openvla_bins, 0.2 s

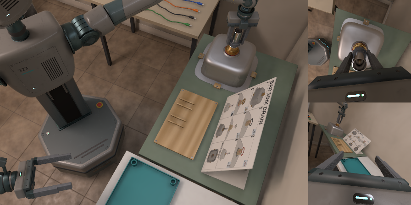R -306 242 964, 97 -14 21, 26 55 -79, 128. L 393 -299 1318, 2 50 87, 100 1 -3, 57. Base. Camera 1194, -2 -50 -87

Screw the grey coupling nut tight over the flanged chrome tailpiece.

128 128 128 128 128 128 255 128 130 133 128 128 128 87 128 128 128
